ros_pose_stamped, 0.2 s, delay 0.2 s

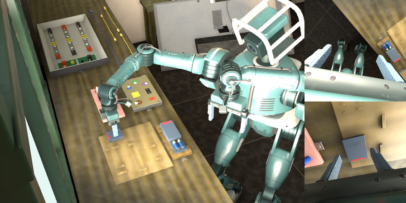R 459 -499 51, 1 1 -100, 57 82 1, 70. L 416 19 302, 0 0 -100, 0 -100 0, 110. Base. Camera 1337 416 1241, -60 -47 -64, -57 82 -6
right_pose: {position: {x: 0.4592, y: -0.4995, z: 0.0514}, orientation: {x: 0.299, y: 0.954, z: 0.004, w: 0.004}}
right_gripper: {position: 0.0696}
left_pose: {position: {x: 0.4159, y: 0.0185, z: 0.3016}, orientation: {x: 1.000, y: 0.001, z: 0.000, w: 0.000}}
left_gripper: {position: 0.1100}
base: {forward: 0.0000, left: 0.0000, turn_left: 0.000}

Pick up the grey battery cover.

right_pose: {position: {x: 0.4603, y: -0.4974, z: 0.0359}, orientation: {x: 0.295, y: 0.955, z: -0.001, w: 0.000}}
base: {forward: -0.0001, left: 0.0000, turn_left: 0.000}
